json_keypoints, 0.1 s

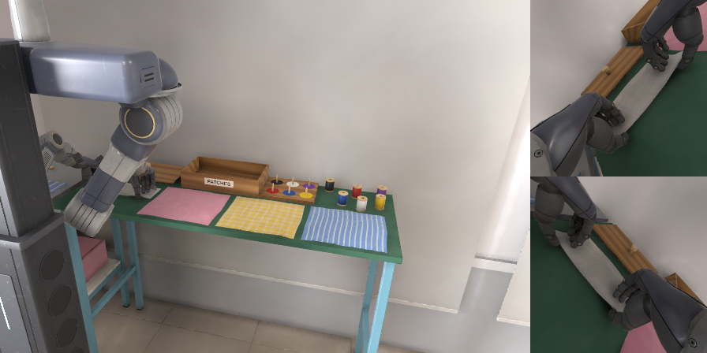R 466 80 17, 8 3 -100, 94 34 9, 21, tips 15 27 125, 21 64 125, 4 62 125, -13 63 122, -27 64 109. L 466 249 17, 9 -3 -100, -93 34 -9, 19, tips 15 -28 125, 21 -61 126, 4 -63 125, -13 -62 122, -27 -65 109. Base. Camera -639 -610 631, 90 19 -40, 23 -97 4
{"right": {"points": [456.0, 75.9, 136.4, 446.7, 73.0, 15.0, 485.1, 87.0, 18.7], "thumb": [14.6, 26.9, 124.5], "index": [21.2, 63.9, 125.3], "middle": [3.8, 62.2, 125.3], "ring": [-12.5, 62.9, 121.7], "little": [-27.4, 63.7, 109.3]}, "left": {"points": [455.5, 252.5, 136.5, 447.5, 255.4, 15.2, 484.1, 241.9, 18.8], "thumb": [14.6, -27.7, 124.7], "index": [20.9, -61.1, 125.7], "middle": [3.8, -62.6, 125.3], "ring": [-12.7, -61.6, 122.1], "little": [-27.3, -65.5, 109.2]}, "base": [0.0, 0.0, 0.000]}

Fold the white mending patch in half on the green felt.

{"right": {"points": [456.5, 75.6, 132.6, 452.0, 74.1, 11.7, 482.2, 85.1, 14.7], "thumb": [14.6, 32.4, 124.5], "index": [21.2, 59.3, 125.2], "middle": [3.8, 57.2, 125.3], "ring": [-12.6, 57.9, 121.7], "little": [-27.4, 58.9, 109.3]}, "left": {"points": [455.9, 252.7, 133.0, 452.9, 253.5, 12.1, 480.0, 243.6, 14.9], "thumb": [15.0, -33.6, 124.7], "index": [20.9, -55.1, 125.7], "middle": [3.8, -57.6, 125.3], "ring": [-12.7, -55.6, 121.6], "little": [-27.3, -60.5, 109.2]}, "base": [0.1, 0.0, 0.000]}
